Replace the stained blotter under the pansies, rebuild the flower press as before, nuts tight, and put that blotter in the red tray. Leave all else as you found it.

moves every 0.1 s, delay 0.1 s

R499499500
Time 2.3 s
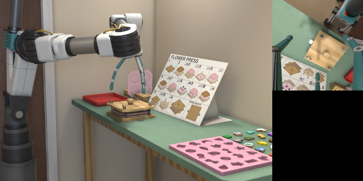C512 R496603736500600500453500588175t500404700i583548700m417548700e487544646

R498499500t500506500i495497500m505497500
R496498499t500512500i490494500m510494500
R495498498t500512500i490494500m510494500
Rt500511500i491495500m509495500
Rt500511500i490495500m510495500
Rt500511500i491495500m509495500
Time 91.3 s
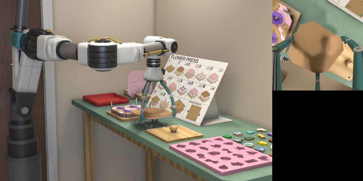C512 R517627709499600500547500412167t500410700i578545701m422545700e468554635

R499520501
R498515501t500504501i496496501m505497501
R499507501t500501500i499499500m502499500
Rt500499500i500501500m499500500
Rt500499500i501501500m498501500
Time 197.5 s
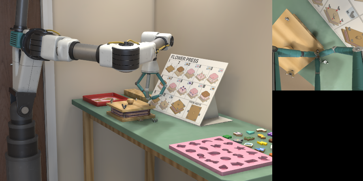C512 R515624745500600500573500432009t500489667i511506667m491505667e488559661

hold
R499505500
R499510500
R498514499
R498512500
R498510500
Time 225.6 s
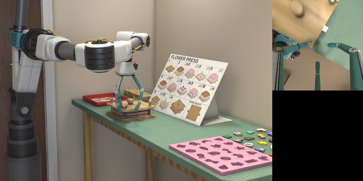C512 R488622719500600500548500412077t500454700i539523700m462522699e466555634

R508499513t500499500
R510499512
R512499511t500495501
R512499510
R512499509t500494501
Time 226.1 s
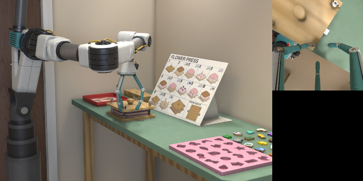C512 R489622722499600499550500414074t500458699i539523700m462522699e470556637

R512499509
Rt500493500
Rt500492500
hold
Rt500491501
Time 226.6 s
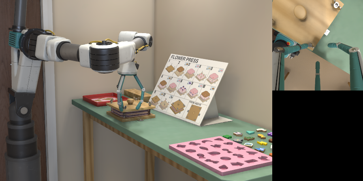C512 R489622722498600499552500415075t500458699i539523700m462522699e471556638

hold
R508499507t500490501
R503499503
R498499500
R494498497t500490500
R493493497
R493485498t500492500
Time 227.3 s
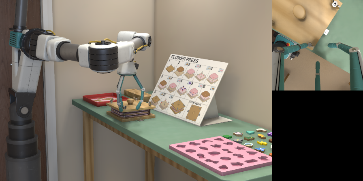C512 R489622721500600500550500413078t500453700i539523700m462522699e468555636

R498479500t500497500
R505478504t500504500
R517483511t500507500
R531490519t500507500e520499521
R544495526e526501528
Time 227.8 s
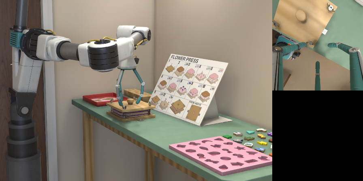C512 R490615722500600500548500412079t500452700i539523700m462522699e470554637

R552498531e529501534
R552500531500501500500
R548501529
R536505522
R523512514
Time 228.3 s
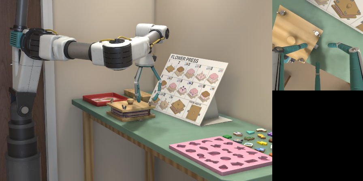C512 R512614734499600500547500412076t500455700i539523700m462522699e483555653

R510516507
R502517502
R499512501
R498506501
hold
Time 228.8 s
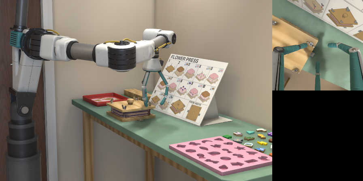C512 R517620737499600500547500412076t500455700i539523700m462522699e484557655

hold
R499499500
hold
R500499501
R505499506
R512499511
R519499507
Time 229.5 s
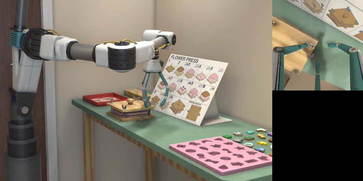C512 R517621737500600500547500412076t500455700i539523700m462522699e484558655

R523498498
R519498485
R510498476
R495499475t500504500
R483499479
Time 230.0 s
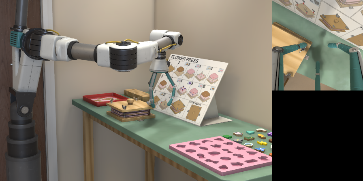C512 R525621734500600500547500412079t500452700i539523700m462522699e484558654

R474500492t500506499
R472500504t500505499
R478499517
R489499526t500498500e511499516
R504499526t500496501
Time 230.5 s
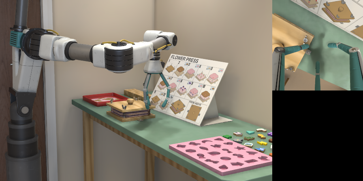C512 R517621732500600500547500411072t500461699i539523700m462522699e482558651

R516498521t500493501
R523498507t500493501
R525499494t500495500
R516499481
R505499474
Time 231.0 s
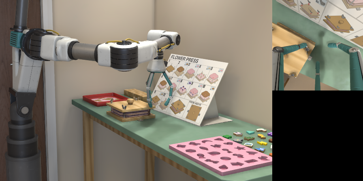C512 R523621739499600500547500412078t500453700i539523700m462522699e486557658

R490499476t500504500
R479499483t500506500
R473499496t500507500
R473499509t500506500
R482499521
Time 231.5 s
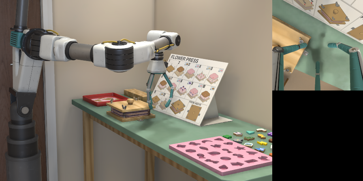C512 R519621731500600500546500411074t500458699i539523700m462522699e482557651

R495499528t500498500
R509499525t500495500
R519498517t500493500
R524498502t500494500
R523498489t500496500
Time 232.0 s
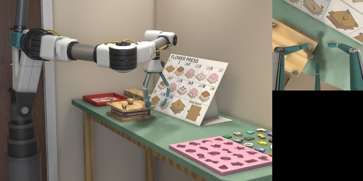C512 R519622739499600500547500412075t500457699i539523700m462522699e486558657

R513499478
R500499474
R486499478t500505500
R476499487t500507500
R472499501t500507500
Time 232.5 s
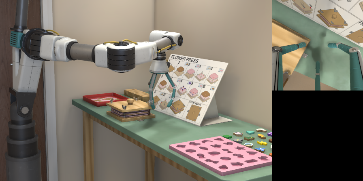C512 R524621732500600500547500412080t500450699i539523700m462522699e483558653

R475500513t500505500e502498503
R487499524
R500499527t500497501
R513499522t500494501
R522499512t500493501
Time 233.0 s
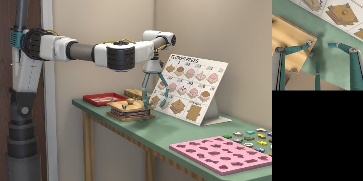C512 R517622736500600500547500412072t500462699i539523700m462522699e484557654

R525499497
R520499484t500498500
R507498476
R494498474t500503499
R482499482t500505499
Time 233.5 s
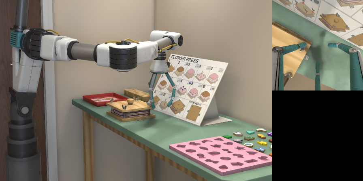C512 R525622735499600500547500412080t500450700i539523700m462522699e485557656

R474499492t500507499
R474499507t500506500
R480499517
R490498519
R497498512t500496500
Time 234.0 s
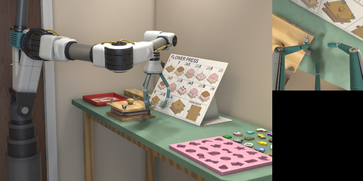C512 R517622733500600500546500411072t500461699i539523700m462522699e482557652

R499498505t500493500
Rt500493500
Rt500493501
hold
Rt500495501
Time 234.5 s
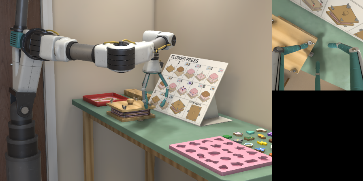C512 R517622736500600500547500412075t500457699i539523700m462522699e484558654

Rt500496500
hold
R500499502
R502499505
R505499507
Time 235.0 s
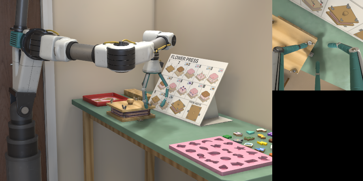C512 R517622736500600500547500412077t500455700i539523700m462522699e484558654

R508499508
R510498508t500498500
R512498507
R514498507
R514498506
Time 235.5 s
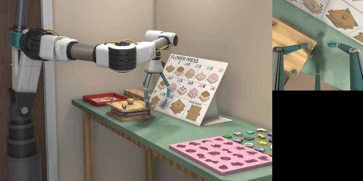C512 R518622737499600500549500413077t500455699i539523700m462522699e485558657

R514498506
Rt500501500
hold
Rt500503500
Rt500504500
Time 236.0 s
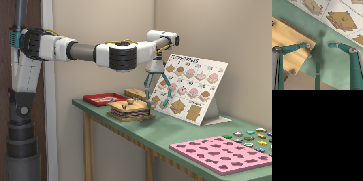C512 R520622737498600499551500414079t500452700i539523700m462522699e486558658

hold
Rt500505500
R507498504t500506500
R500498503
R495498501t500506500
R492498500
R492491499
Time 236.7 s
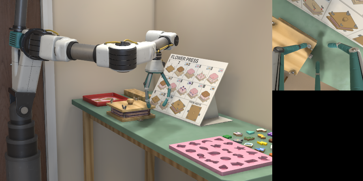C512 R519622738499600500550500414076t500456700i539523700m462522699e486558657

R493482499
R490476500500503499500
R484478503500505500500t500498500
R470485507500509500500t500497500e499493499
R454492512500514500500
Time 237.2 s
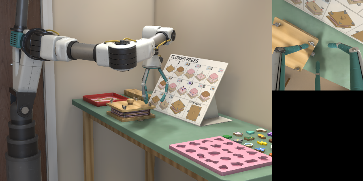C512 R515615738500600500545500411075t500458700i539523700m462522699e485556656

R440496516500518500500
R432498518500520500500
R430499519500521501500
R430499519500521501500
R433499518500520501500
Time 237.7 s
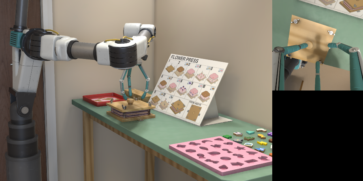C512 R490614745501600500520500402076t500456700i539523700m462522699e487556659

R437499517500519501500
R451505513500515501500e509501518
R467512509500510501500
R483518504
R493518501500502500500
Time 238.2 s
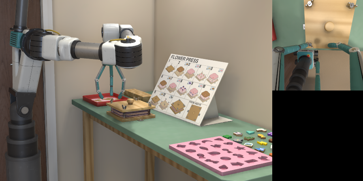C512 R469616751500600500498500400076t500456700i539523700m462522699e491557667

R497514500500501500500
hold
hold
hold
R500499501
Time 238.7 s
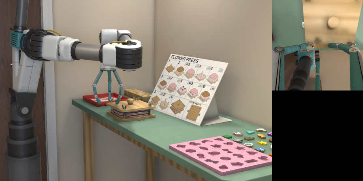C512 R468621751500600500496500400076t500456700i539523700m462522699e491558666

R508499503
R516499503
R520499496
R518499486
R508499477
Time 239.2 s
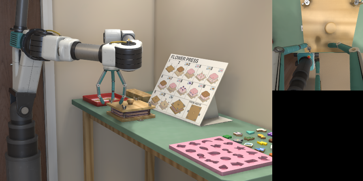C512 R473621751500600500497500400077t500455700i539523700m462522699e490559666

R496499474
R483499480
R475499490t500505499
R474499505t500506499
R478499517t500505499
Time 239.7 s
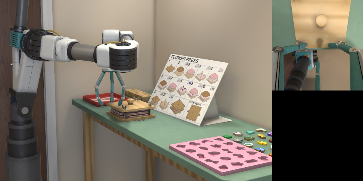C512 R470621743501600501496501400077t500454699i539523700m462522699e485558657

R490499525e513500527
R503499527
R516499519t500495501
R523499508t500493501
R523499493t500493501
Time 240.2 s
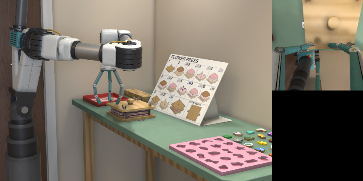C512 R470621752500600500497500400074t500459699i539523700m462522699e490559666

R518499481t500494501
R504499475
R491499475t500502500
R479499484t500505500
R473499496t500506500
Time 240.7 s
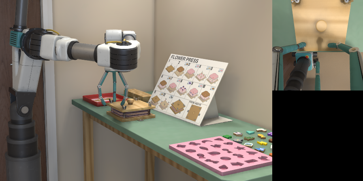C512 R473621744500600501496501400080t500449700i539523700m462522699e486558658

R474499511t500507499
R480499522t500506499
R494499527
R509499525t500498500
R520499515t500495501e503498504
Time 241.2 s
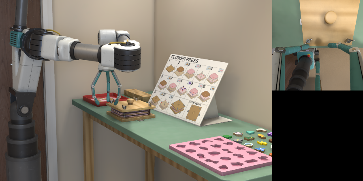C512 R466621749500600500496500400072t500462699i539523700m462522699e489559664

R525499503t500493501
R521499488t500494501
R514499478t500496500
R499499474
R486499478
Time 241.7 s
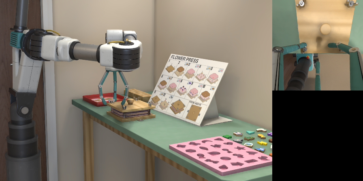C512 R474621747500600500497500400079t500451700i539523700m462522699e488558662

R476499489t500505500
R472499502t500507500
R477499515t500507499
R485500524t500505499
R500499527
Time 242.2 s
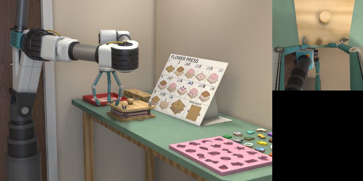C512 R466621746500600500496500400073t500460699i539523700m462522699e488559662

R513499522
R522499510t500494501
R525499497t500493501
R519499484t500494501e486495472
R508499476t500498500
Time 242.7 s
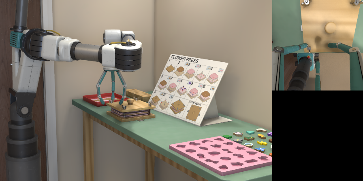C512 R473622751500600500497500400077t500454699i539523700m462522699e490559665

R493499475t500501500
R481499481t500503500
R475500494t500506500
R474499507t500507500
R481499519t500506500
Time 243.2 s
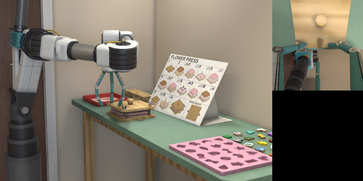C512 R470622743501600501496501400078t500453700i539523700m462522699e485558656

R490499525t500504500
R499499520t500499500
R502499512t500495500
R501498504t500492500
Rt500492500
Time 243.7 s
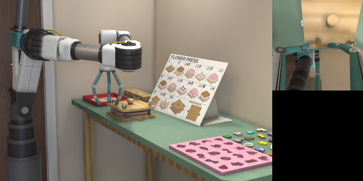C512 R467622750500600500496500400073t500461699i539523700m462522699e490559665

Rt500493500
hold
R499499501t500495501
hold
R501499502
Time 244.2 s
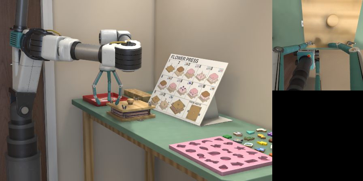C512 R467622750500600500497500400077t500455700i539523700m462522699e490559665

R505499503
R509499503t500498500
R512499502
R513499500t500498500
R515499498
